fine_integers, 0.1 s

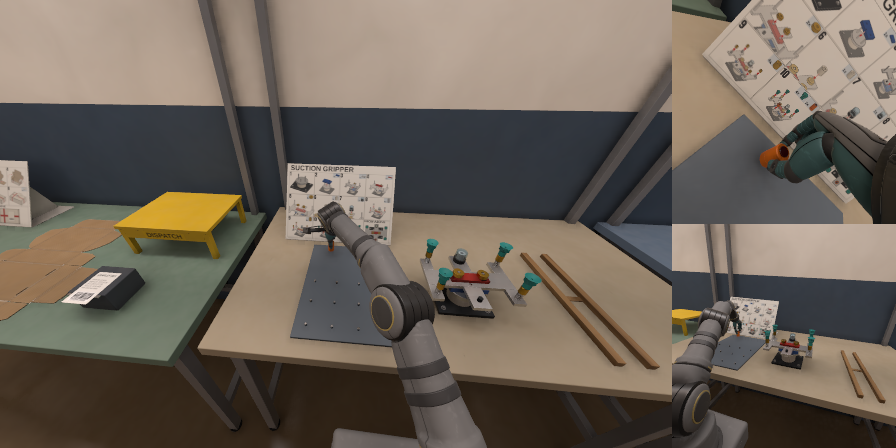R 653 252 41, -1 0 -100, 100 2 -1, 7, tips 13 26 104, 13 55 105, 6 36 55. Base. Camera 28 169 563, 82 9 -57, 11 -99 0
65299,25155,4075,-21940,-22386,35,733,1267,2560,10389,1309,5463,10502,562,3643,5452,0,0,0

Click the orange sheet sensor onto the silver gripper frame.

63043,21095,8248,-21931,-22387,51,0,1374,3836,10003,1496,4286,10079,559,3639,5404,-2,-6,-4
